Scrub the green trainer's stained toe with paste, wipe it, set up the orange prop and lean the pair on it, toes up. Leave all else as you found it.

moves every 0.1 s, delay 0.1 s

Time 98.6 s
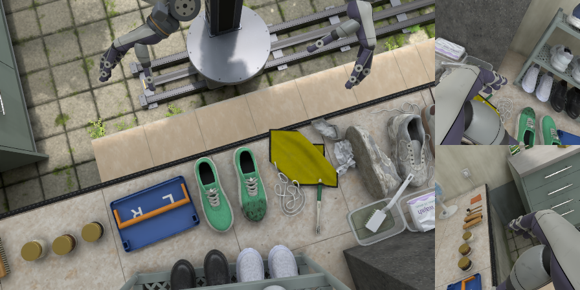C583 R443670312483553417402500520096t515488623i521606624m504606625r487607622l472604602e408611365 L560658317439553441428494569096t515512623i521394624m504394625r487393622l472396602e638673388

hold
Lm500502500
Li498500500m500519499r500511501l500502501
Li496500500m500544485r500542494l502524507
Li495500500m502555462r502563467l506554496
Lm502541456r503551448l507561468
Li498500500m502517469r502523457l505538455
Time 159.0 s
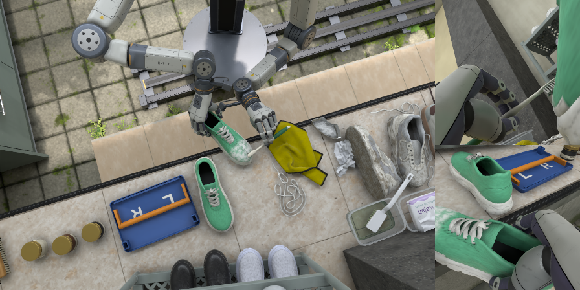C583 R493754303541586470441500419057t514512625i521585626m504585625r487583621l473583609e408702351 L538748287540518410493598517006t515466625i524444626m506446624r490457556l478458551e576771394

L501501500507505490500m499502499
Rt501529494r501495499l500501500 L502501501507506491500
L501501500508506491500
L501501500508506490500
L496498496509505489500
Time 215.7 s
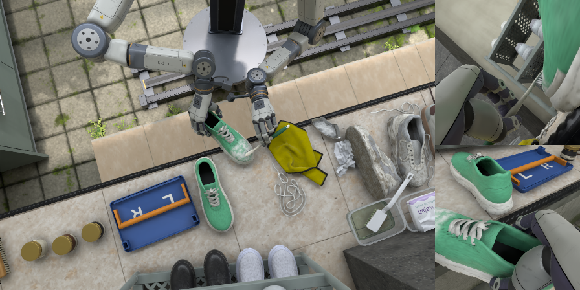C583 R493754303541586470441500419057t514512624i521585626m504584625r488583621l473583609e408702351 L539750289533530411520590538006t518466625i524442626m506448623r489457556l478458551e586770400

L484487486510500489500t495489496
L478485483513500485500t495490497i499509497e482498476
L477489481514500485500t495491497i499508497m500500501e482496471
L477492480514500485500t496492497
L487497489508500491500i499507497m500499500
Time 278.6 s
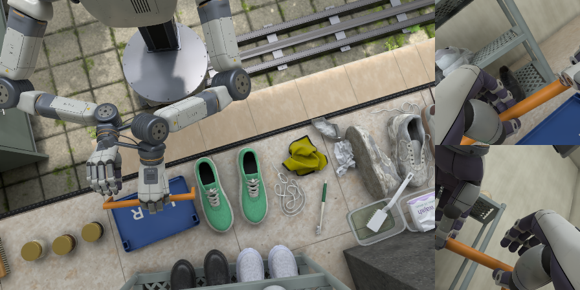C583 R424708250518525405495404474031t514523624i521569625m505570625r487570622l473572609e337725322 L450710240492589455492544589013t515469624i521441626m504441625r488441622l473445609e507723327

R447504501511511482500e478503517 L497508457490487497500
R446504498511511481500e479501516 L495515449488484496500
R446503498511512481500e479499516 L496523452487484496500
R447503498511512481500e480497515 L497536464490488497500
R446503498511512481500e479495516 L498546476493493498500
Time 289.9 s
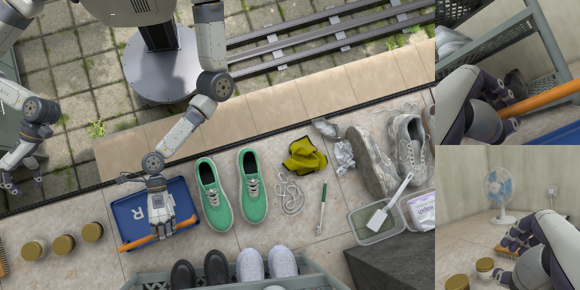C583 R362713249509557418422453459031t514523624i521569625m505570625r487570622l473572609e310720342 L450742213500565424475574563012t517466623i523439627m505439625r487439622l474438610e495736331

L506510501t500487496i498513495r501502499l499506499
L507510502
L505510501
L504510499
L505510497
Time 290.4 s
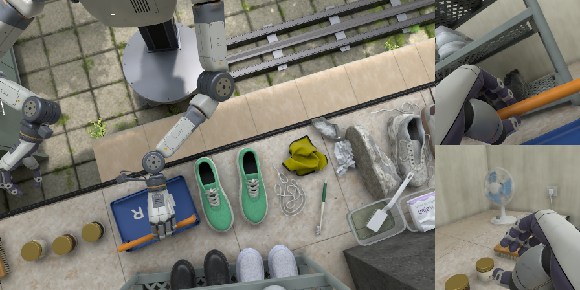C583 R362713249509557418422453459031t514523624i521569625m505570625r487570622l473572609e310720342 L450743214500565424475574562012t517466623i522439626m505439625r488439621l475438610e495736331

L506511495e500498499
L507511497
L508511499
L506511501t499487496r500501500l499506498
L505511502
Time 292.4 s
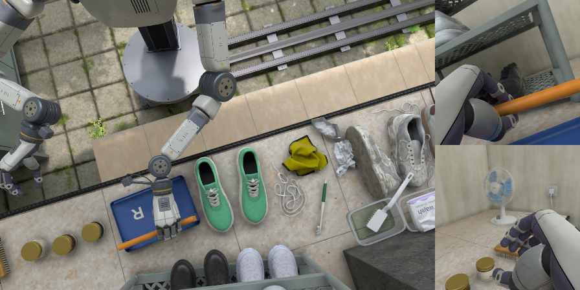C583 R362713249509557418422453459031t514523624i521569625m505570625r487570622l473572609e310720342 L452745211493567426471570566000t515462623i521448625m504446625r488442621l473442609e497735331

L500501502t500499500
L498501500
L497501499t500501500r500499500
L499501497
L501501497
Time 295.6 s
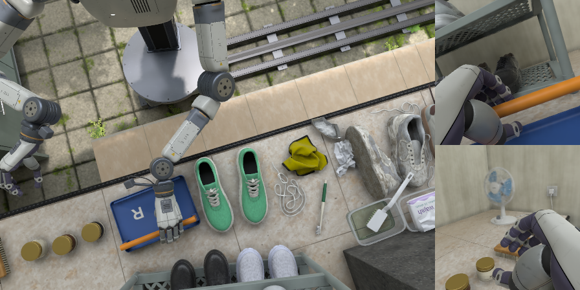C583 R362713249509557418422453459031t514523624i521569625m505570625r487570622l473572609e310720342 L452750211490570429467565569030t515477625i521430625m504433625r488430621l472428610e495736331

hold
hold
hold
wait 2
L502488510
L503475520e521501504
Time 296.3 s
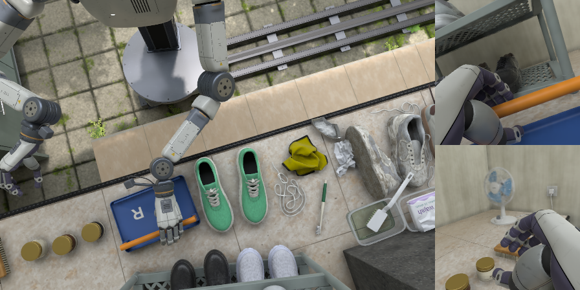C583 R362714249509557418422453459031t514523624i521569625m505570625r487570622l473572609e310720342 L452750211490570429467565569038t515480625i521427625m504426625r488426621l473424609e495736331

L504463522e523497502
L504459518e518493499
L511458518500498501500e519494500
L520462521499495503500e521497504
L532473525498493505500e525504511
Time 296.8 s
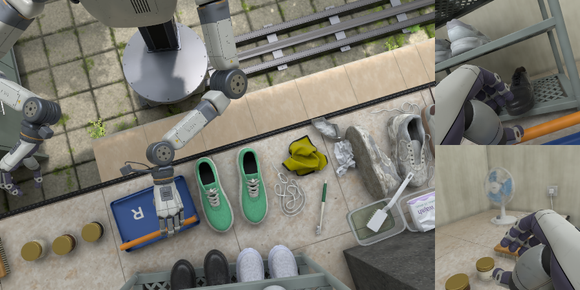C583 R362714249509557418422453459031t514523624i521569625m505570625r487570622l473572609e310720342 L456730222490570429465565568038t515480625i521427625m504426625r488426621l473424609e506735333

L541485527498491507500e528509517
L546492528498489507500e528512521
L547492528497489508500e527511522
L546492528497489508500e526510522
L546492528497489508500e525508522
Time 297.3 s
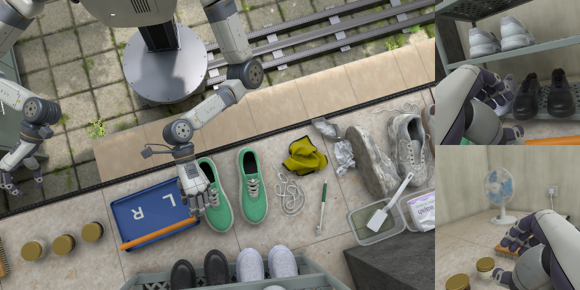C583 R362714249509557418422453459031t514523624i521569625m505570625r487570622l473572609e310720343 L478722236494565424446562557038t515480625i521427625m504426625r488426621l473424609e520739341

L546492528498489507500
L547492528498489507500
L546492528497489507500
L546492528497489508500e523502524
L546492528497489508500e524499524
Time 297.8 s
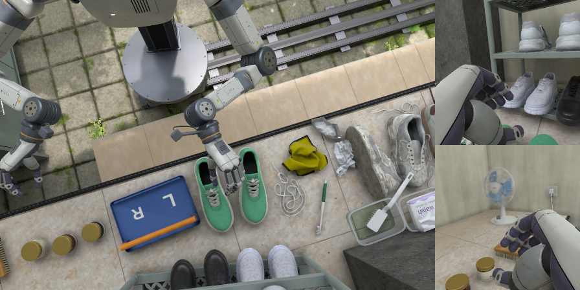C583 R362713249509557418422453459031t514523624i521569625m505570625r487570622l473572609e310720342 L502718251501561421429556542038t515480625i521427625m504426625r488426621l473424609e532743354

L547492528497489508500e522499524
L546492529498489507500e520499525
L543492527498490507500e518497523
L527494517498493504500e512497514
L510498506e504499505
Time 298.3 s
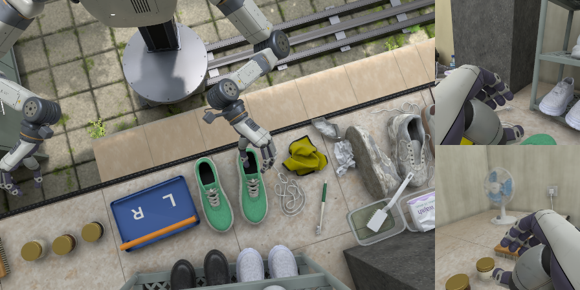C583 R362713249509557418422453459031t514523624i521569625m505570625r487570622l473572609e310720342 L525713266508558419415547525038t515480625i521427625m504426625r488426621l473424609e543742367

hold
hold
hold
B499503500
B498510498
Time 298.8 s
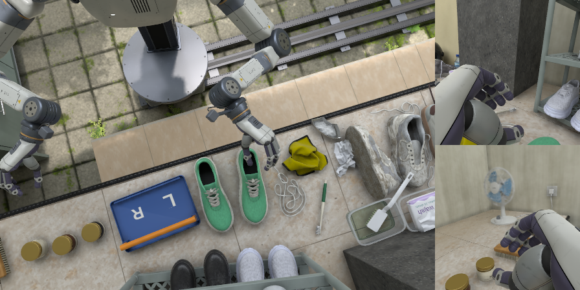C583 R362714249509557418422453459031t514523624i521569625m505570625r487570622l473572609e310720342 L526713266509557418415547524038t515480625i521427625m504426625r488426621l473424609e544742368

L501500500 B496520497
B494531495
B492541493
B489550492
B488557491
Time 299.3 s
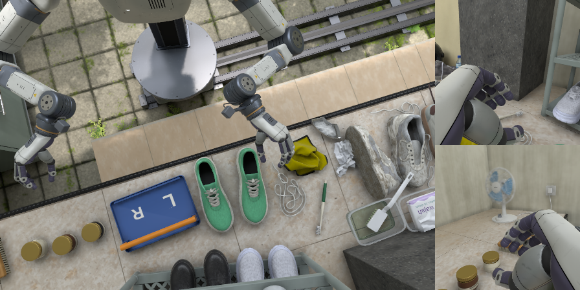C583 R374714255507557418421453460031t514523624i521569625m505570625r487570622l473572609e321720348 L538713269507557418416547526038t515480625i521427625m504426625r488426621l473424609e555742370

B487561490
B485564490
B485566489
B484566489
B484564489
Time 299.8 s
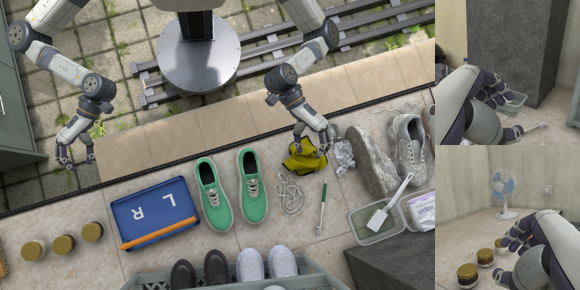C583 R401713268504557418420453463031t514523624i521569625m505570625r487570622l473572609e351720362 L565713275504557418417547529038t515480625i521427625m504426625r488426621l473424609e586742376

B485559491
B485554491
B487547492
B489539493
B491529495
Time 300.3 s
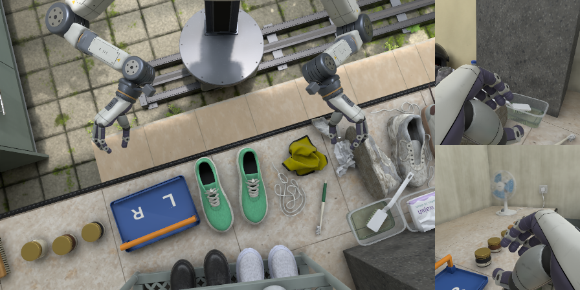C583 R425713279501557418419453466031t514523624i521569625m505570625r487570622l473572609e379720376 L590713282501557418418547531038t515480625i521427625m504426625r488426621l473424609e614742381

B495520497
B498509499
hold
hold
hold
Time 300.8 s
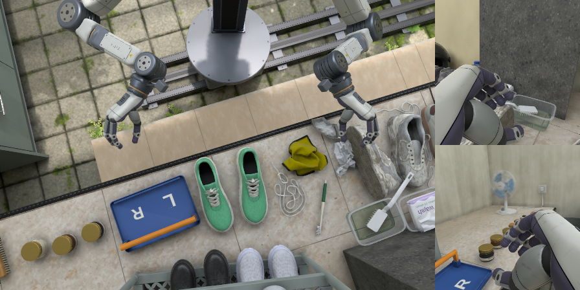C583 R430713282500557418418453467031t514523624i521569625m505570625r487570622l473572609e388720380 L595713283501557418418547532038t515480625i521427625m504426625r488426621l473424609e623742383

hold
hold
hold
hold
hold
R519507493504500496500t501496500i500504501m499504500r500504500l500504500
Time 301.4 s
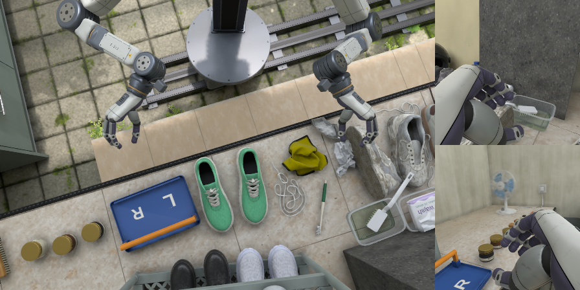C583 R430714282501557418418453466031t514523624i521569625m505570625r487570622l473572609e388720380 L595713283501557418418547532038t515480625i521427625m504426625r488426621l473424609e623742383

R538515486507500492500t501484500i500516501m499515500r500512500l500516500
R549519482509500490500t500473500i500527500m500520501r500522501l500522497e538516462
R549518482509500490500t500472499i500529499m500527500r500529500l500521495e539512464
R549515483509500490500m500521500e541510467
R550513483509499489500t500490499m500513499r500512499l500508496e544508469
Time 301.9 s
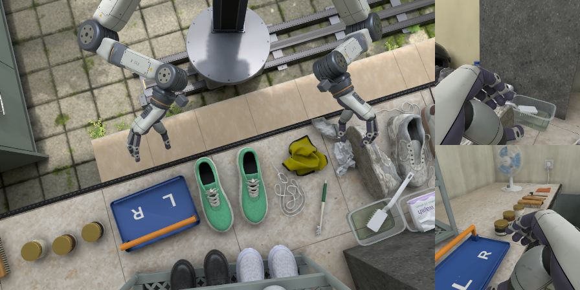C583 R451721275510567426413470461088t515495624i522601626m504597626r487598623l473597606e402726367 L595713283501557418418547532038t515480625i521427625m504426625r488426621l473424609e623742383

R550508483510499489500l499505497e545503470
R550505482510500489500e546500472
R550503482509500490500l500501500e547497474
R545506484508500491500l501499501e542497480
R530519489506500493500l500499501
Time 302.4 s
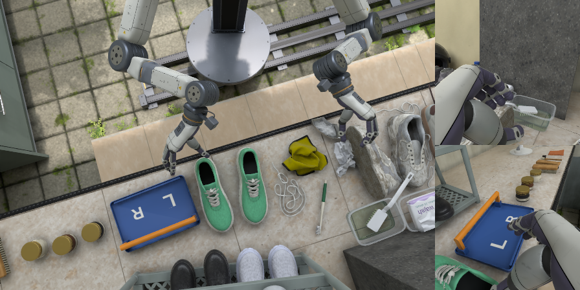C583 R477726267523575438410494458096t515489623i522604625m504605625r487605622l472603603e425727352 L595713283501557418418547532038t515480625i521427625m504426625r488426621l473424609e623741383

R514531495l500501500
R503526499
R500511500500499500500
hold
hold
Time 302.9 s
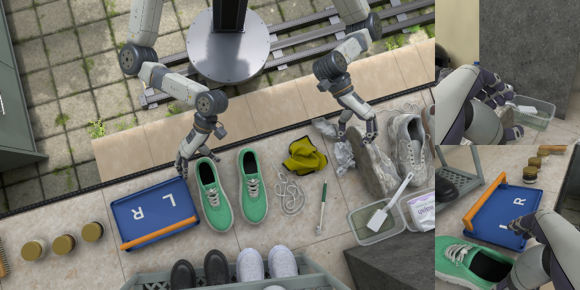C583 R483735265527577442410500457096t515489623i522604625m504605625r487605622l473602603e433731351 L595713283501557418418547532038t515480625i521427625m504426625r488426621l473424609e623742383

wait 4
R499500500
hold
hold
hold
R504515494t500507501i499495501m500495500r500496500l500496502
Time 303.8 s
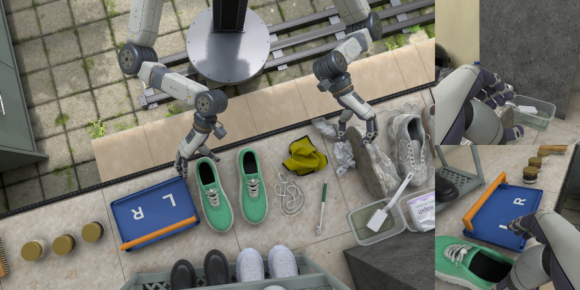C583 R483735265527577442410500457096t515489623i522604625m504605625r487605622l472602603e432731351 L595713283501557418418547532038t515480625i521427625m504426625r488426621l473424609e623742383

R507529488
R509534486i500495500m500495500r500496500l500495502e509508502
R508528487i500496500m500495500r500496500l499495502e508505501
R506523489i500497500m500495500r500496500l499495502e508504500
R505518491t500498501i500496500m500495500r500496500l499494501
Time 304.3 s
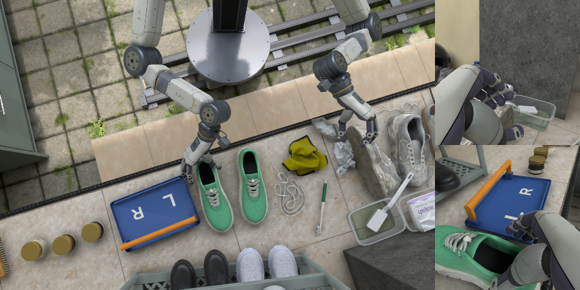C583 R486747260527577442410500457087t515495624i521597626m504599625r487600622l473593608e436734351 L595713283501557418418547532038t515480625i521427625m504426625r488426621l473424609e623742383

R503511494t500496499i500496500m500495500r500496500l500496500
Rm500495500r500496500l500498500
Ri500496500m500495500r500496500l499501499
Rm500495500r500496500l499505498
Ri500496500m500495500r500496500l499508498
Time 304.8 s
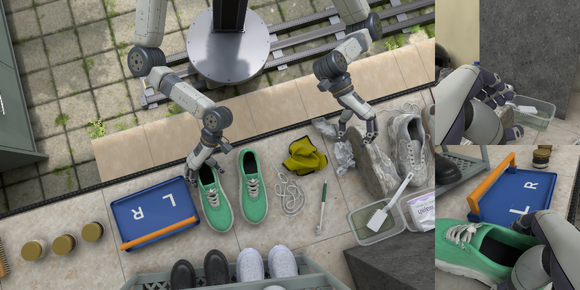C583 R488752257527577442410499457083t515493624i521592626m504590625r487593622l474583611e438735351 L595713283501557418418547532038t515480625i521427625m504426625r488426621l473424609e623742383

Ri500496500m500495500r500495500
Rm500501500r500495500
Ri500496500m500502500r500495500
Ri500496500m500502500r500495500
Rt500507502i500499500m500498500
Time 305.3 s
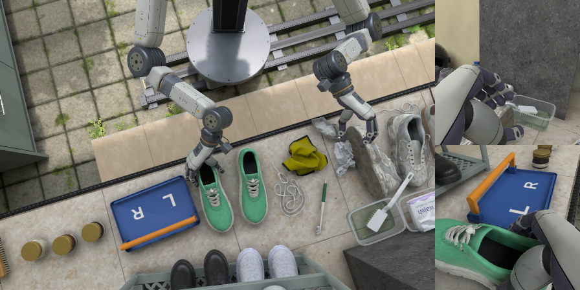C583 R488752257527577442410499457080t515492624i521587626m504588625r488586622l473591609e438735351 L595713283501557418418547532038t515480625i521427625m504426625r488426621l473424609e623742383

Rt500520503i500493500m500494499l500499500
Rt501532502i500487499m500491499r500496500
Rt501530500i500483498m500491498r500494499l500498501
Rt501523499i499481498m500490499r500493499l500497501
Rt502523498m500490499r500493499
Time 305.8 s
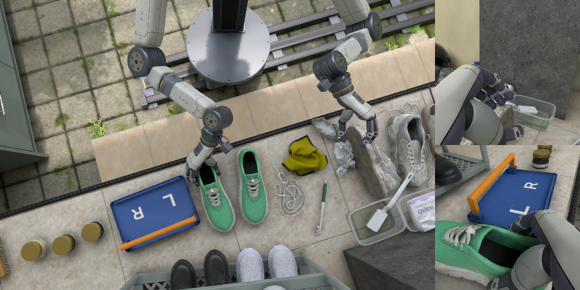C583 R488752257527577442410499457062t515507627i521584625m504584625r488584622l473589609e438735351 L595713283501557418418547532038t515480625i521427625m504426625r488426621l473424609e623742383

R499490500499499499500i499482498r500493499l500499500
R499474500497499498500r500493499
R496460499494500498500t502524497i500482497m500491498r501493499
R491456498491500498500e488488497
R481461493488499496500e479491502
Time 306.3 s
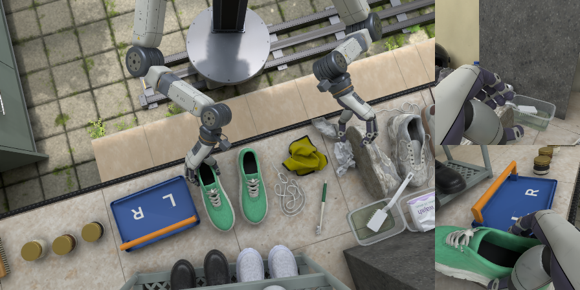C583 R487743257529574439410499456058t514507626i520580626m504580625r487579621l473587609e437733351 L595713283501557418418547532038t515480625i521427625m504426625r488426621l473424609e623742383

R468471486486498495500t503525497r500494500l500499500e471497508
R457482482485499495500e467502514
R452488480484499495500e467504517
R452491480484498495500e470503517
R451494479486499495500e473502516
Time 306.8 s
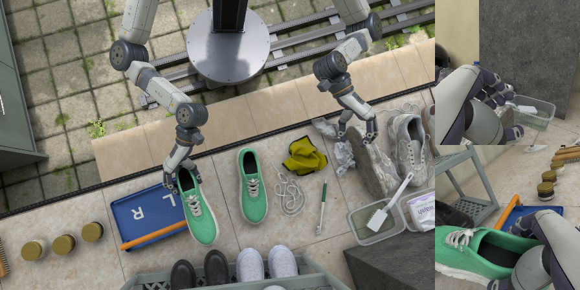C583 R471729249535555425411495455057t515507625i520579625m504579624r487578621l473586609e423731355 L595713283501557418418547532038t515480625i521427625m504426625r488426621l473424609e623741383

R452496479488499495500e478500513
R452499479489499496500e483500511
R451501479490499497500e486499509
R452502479492500497500e490497505
R453506479493500497500e495498502
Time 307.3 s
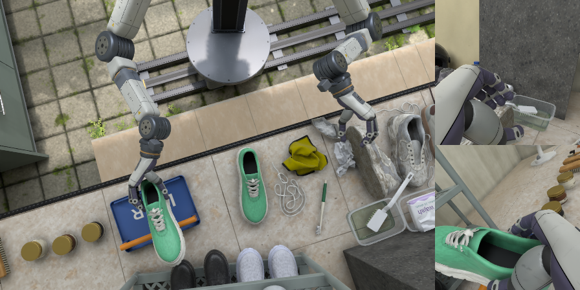C583 R446727237541536416412493454057t515506625i520579625m504579624r487577621l473586609e412731361 L595713283501557418418547532038t515480625i521427625m504426625r488426621l473424609e623742383

R457511480493500497500e500500501
R467521485494500498500
R483531492
R496530498
R500516500
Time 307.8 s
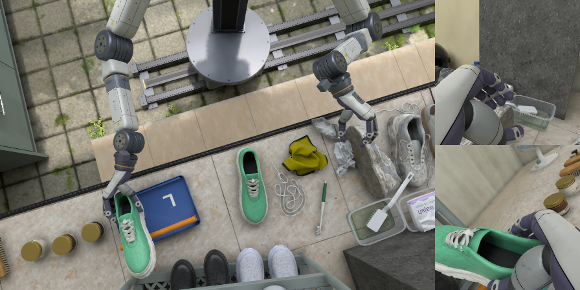C583 R427735228542526413412491454057t515507625i520579625m504579624r487577621l473586609e413732362 L595713283501557418418547532038t515480625i521427625m504426625r488426621l473424609e623741383

hold
Rm501494500r500494499l500499500
hold
hold
hold
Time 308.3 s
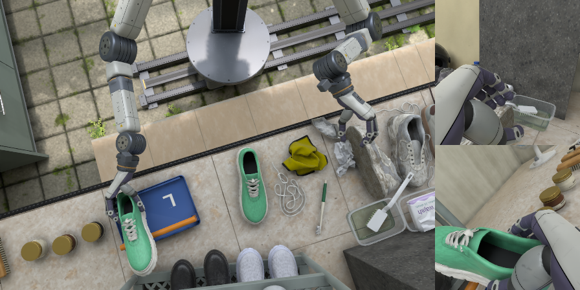C583 R427739228542526413411491454057t515506625i520578625m504579625r487577621l473585609e415734362 L595713283501557418418547532038t515480625i521427625m504426625r488426621l473424609e623741383

R501498501
hold
R500498500
hold
hold
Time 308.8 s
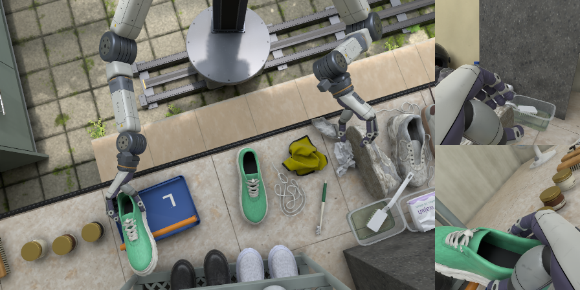C583 R427739228542526413411491454057t515506625i520578625m504579625r487577621l473585609e415734362 L595713283501557418418547532038t515480625i521427625m504426625r488426621l473424609e623741383

hold
R501506501500502499500
R501513501501504499500
R500514501
R500508501
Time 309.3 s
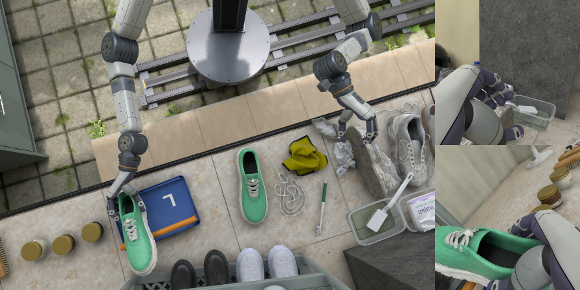C583 R427742228540527412410493457057t515506625i520578625m504579625r487577621l473585609e416736362 L595713283501557418418547532038t515480625i521427625m504426625r488426621l473424609e623741383

R500503501
hold
hold
R500499500t502519499i500489498m500496499r501496500
Rt501506500i500496500m500499500r500499500
Rt500499500i500501500m500501500r500501500l500501500
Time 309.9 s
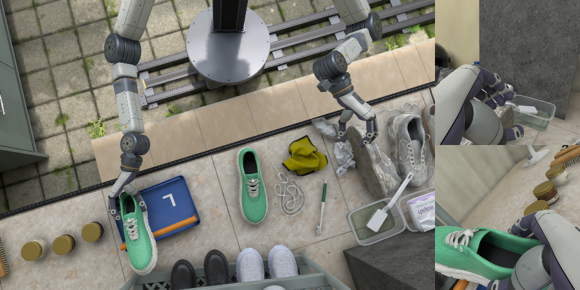C583 R427744228539527412410493458057t515506625i520578625m504579625r487577621l473585609e418737362 L595713283501557418418547532038t515480625i521427625m504426625r488426621l473424609e623741383

Rt500497500i500503500m500503500r500503500l500504500
Rt500496500i500505500m500505500r500505500l501502500
Rt501490500i500516500m500516501r500520500l500508498
Rt501488499i500516500m500516500l500509497
Rt501494499i500511499m500511499r500512500l499508497
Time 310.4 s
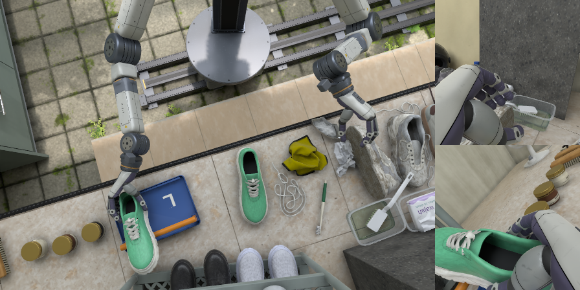C583 R427744228539527412410493458072t514499625i520586626m504586626r487586622l473589609e418737362 L595713283501557418418547532038t515480625i521427625m504426625r488426621l473424609e623741383

hold
hold
Rt500503500
Rt500504500
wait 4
R500501500
hold
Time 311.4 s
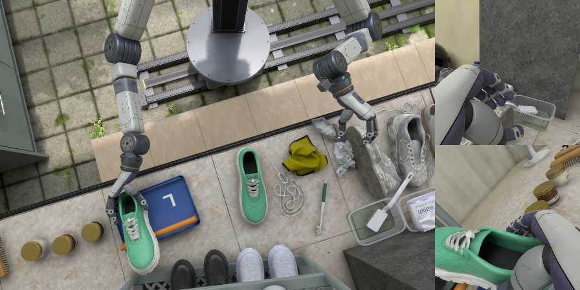C583 R427744228539527412410493458085t516497624i520597625m504597625r487598622l472597606e418737362 L595713283501557418418547532038t515480625i521427625m504426625r488426621l473424609e623741383

hold
hold
R496484509t500492499i500504500m500508500r501507500l500506497e483493506
R493468517501500500500
R495459523l500505497
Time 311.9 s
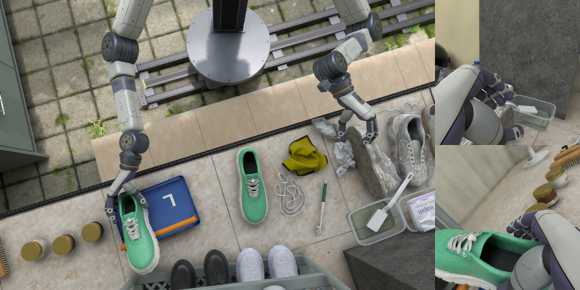C583 R426740230539527412410493458093t515493624i521600625m504602625r487602622l472600605e416736363 L595713283501557418418547532038t515480625i521427625m504426625r488426621l473424609e623741383

R505461523503500501500i500502500
R523469521506501502500i500502500
R540475518509502503500i500502500e499489492
R550481517511502504500e509491485
R552482516511502504500e517492480
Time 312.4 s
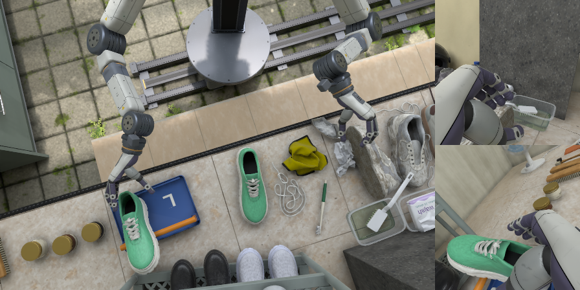C583 R436724242536537414409494459096t515489623i521604625m504605625r488605622l473600604e406731366 L595713283501557418418547532038t515480625i521427625m504426625r488426621l473424609e623742383

R552484516511502503500e523492478
R552484515511502503500e527491476
R553483516511502504500e532489474
R552485516511502504500e535488474
R552487516511502504500e538486475
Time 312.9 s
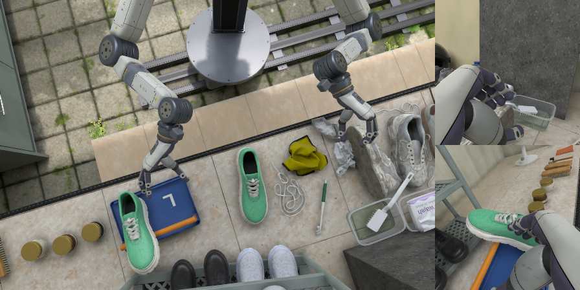C583 R463716251530555422408496462096t515489623i521604625m504605625r488605622l473600604e418726355 L595713283501557418418547532038t515480625i521427625m504426625r488426621l473424609e623742383

R552492516512503503500e541486477
R553497515512503503500e544487480
R553502515512502503500e546488483
R552507516511502503500e546492488
R551511516511502503500e546492491
